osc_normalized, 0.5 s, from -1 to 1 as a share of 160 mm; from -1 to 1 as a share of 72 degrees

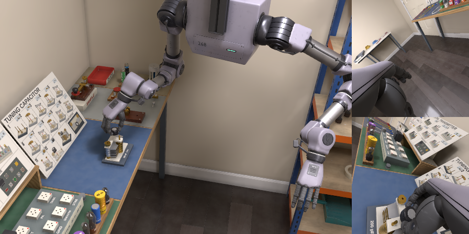R 319 -341 135, 0 0 -100, 88 -47 0, 27, tips 15 26 124, 22 68 125, 5 68 125, -12 43 55, -28 40 50. L 328 449 126, 0 0 -100, -100 0 0, 96, tips 15 12 123, 26 -105 124, 5 -106 125, -16 -106 122, -40 -102 103. Base. Camera 1492 469 1158, -76 -34 -56, -43 90 4

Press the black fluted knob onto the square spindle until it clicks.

[-0.041, 0.090, -0.023, 0.002, -0.004, 0.020, 0.76, -0.002, -0.031, 0.007, 0.006, 0.021, 0.005, 0.000, 0.017, 0.005, 0.000, 0.000, 0.000, 0.000, 0.000, 0.000, 0.000, 0.000, 0.000, 0.000, 0.000, 0.000, -1.00, 0.000, 0.000, 0.000, 0.000, 0.000, 0.000, 0.000, 0.000, 0.000, 0.000, 0.000, 0.000, 0.000, 0.000, 0.000, 0.000, 0.000, 0.000]
